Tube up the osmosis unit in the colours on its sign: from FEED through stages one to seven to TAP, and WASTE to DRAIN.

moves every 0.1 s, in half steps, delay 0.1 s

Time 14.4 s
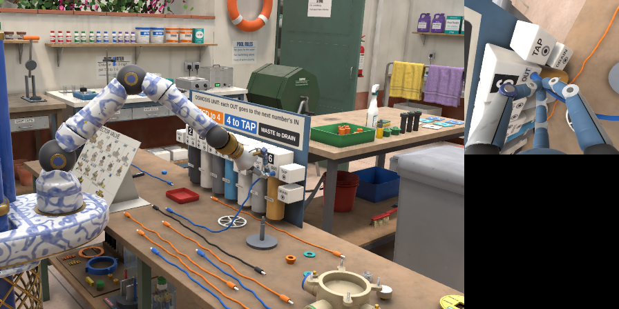C515 R533629680569559542450581469003t500492645i509503648m490504648e422547652

R487486491t500493501i506506498m495505499
R479478490498506502500
R468476494494514502500
R452476498490524501500
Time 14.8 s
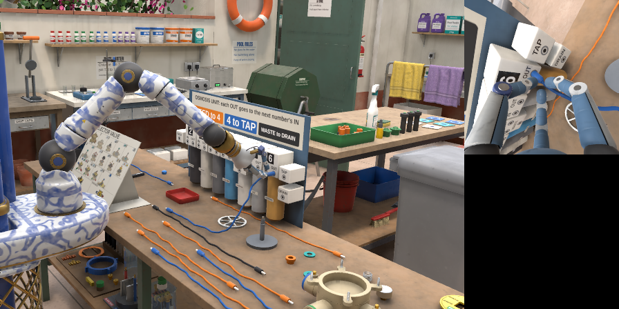C515 R530626678570560539448580470017t500484646i514509646m486508647e416542652

R440480502488532501500
R431486505484542505500
R425496511481548509500
R425502514481550513500i500499500
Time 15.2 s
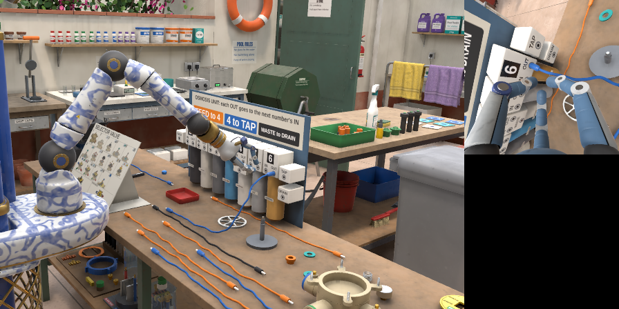C515 R517622677576564515440576476018t500484646i515509646m485509647e401535660

R429508515483552515500
R437512511485552517500
R439518516485552519500
R442520520486552523500
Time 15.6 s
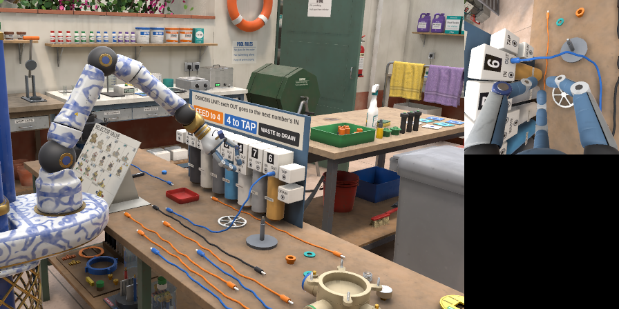C515 R502624679568571481427568492018t500483646i515508646m485509647e396536666

R444522520490554523500
R448526520494554526500
R450528520496554528500
R454530521498554528500
